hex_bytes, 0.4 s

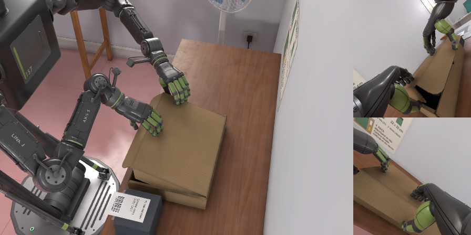R -96 918 807, 22 98 -5, 95 -22 -24, 69, tips 15 5 125, 21 89 125, 4 89 125, -13 90 122, -27 90 109. L -6 938 954, 29 84 -47, -42 55 72, 56, tips 15 -11 124, 21 -82 125, 4 -82 125, -12 -83 122, -28 -85 109. Base. Camera 1041, 0 73 68, 100 0 0

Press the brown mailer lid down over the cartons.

7F080380C800800800483800800800800800800800800800800800800800800800800800800800800800702800800800800800800800800800800800800800800800800800800
